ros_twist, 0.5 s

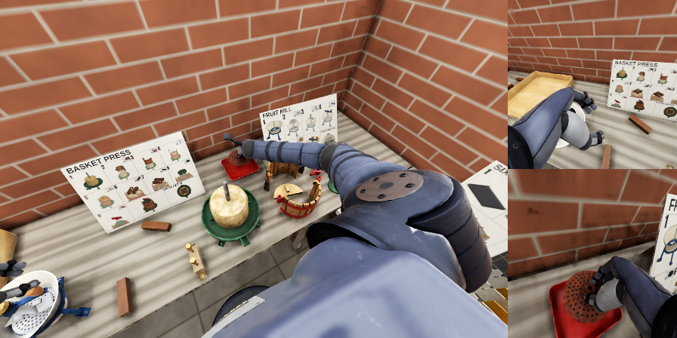R 646 -377 856, 34 24 -91, 57 -82 0, 7, tips 15 32 124, 15 62 125, 7 45 63, -10 43 56, -22 41 51. L 460 295 1090, 21 -46 -87, -91 -42 0, 43, tips 15 -18 124, 24 -76 125, 6 -76 125, -10 -40 66, -21 -39 60. Base. Head -38 52. Camera 110 -46 1546, 48 -38 -79, -61 -79 0

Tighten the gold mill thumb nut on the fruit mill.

right_twist: {linear: {x: -0.001, y: 0.000, z: -0.011}, angular: {x: 0.00, y: 0.00, z: 0.00}}
right_gripper: {position: 0.000}
right_thumb: {thumb_x: 0.000, thumb_y: 0.000, thumb_z: 0.000}
right_index: {index_x: 0.000, index_y: 0.000, index_z: 0.000}
right_middle: {middle_x: 0.000, middle_y: 0.000, middle_z: 0.000}
right_ring: {ring_x: 0.000, ring_y: 0.000, ring_z: 0.000}
right_little: {little_x: 0.000, little_y: 0.000, little_z: 0.000}
left_twist: {linear: {x: 0.000, y: 0.000, z: 0.000}, angular: {x: 0.00, y: 0.00, z: 0.00}}
left_gripper: {position: 0.043}
left_thumb: {thumb_x: 0.000, thumb_y: 0.000, thumb_z: 0.000}
left_index: {index_x: 0.000, index_y: 0.000, index_z: 0.000}
left_middle: {middle_x: 0.000, middle_y: 0.000, middle_z: 0.000}
left_ring: {ring_x: 0.000, ring_y: 0.000, ring_z: 0.000}
left_little: {little_x: 0.000, little_y: 0.000, little_z: 0.000}
cmd_vel: {linear: {x: 0.000, y: 0.000}, angular: {z: 0.000}}
head: {pan: 0.00, tilt: 0.00}
